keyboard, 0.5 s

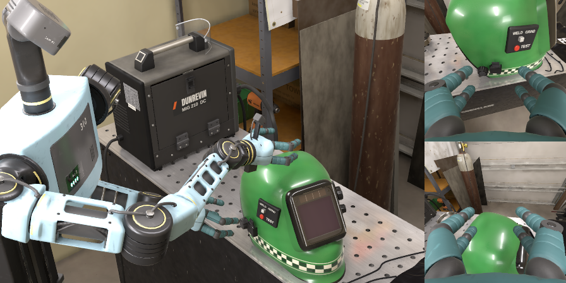R 110 852 1396, 65 30 69, 72 3 -69, 64, tips 19 -40 131, 19 40 131, -19 40 132, -19 -41 131. L -43 1045 1364, 80 47 36, 42 0 -91, 70, tips 19 43 129, 19 -43 129, -19 -43 129, -19 43 129. Camera 1181, -4 51 86, 100 7 0

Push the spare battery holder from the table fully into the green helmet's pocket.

L> a2 r1 s1 x1
